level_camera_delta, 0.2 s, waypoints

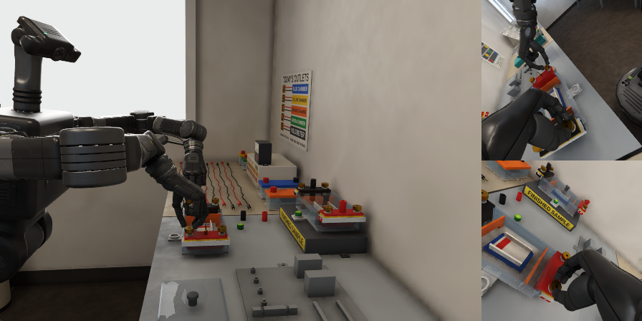R -126 341 885, -1 100 -1, 99 1 12, 14, tips 15 33 125, 24 61 126, 7 63 127, -10 40 66, -22 39 60. L -161 341 1131, -1 100 1, -14 -1 99, 13, tips 15 -33 124, 24 -60 125, 6 -61 126, -10 -40 66, -21 -39 60. Base. Camera 442, 0 19 98, 100 -3 0

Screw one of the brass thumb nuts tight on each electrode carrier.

R501499500501453500499t500500500i501500500m500498498r500499499l500500500 L501499499500454499501i500500500m500501500r500500501l500500500 B500500500
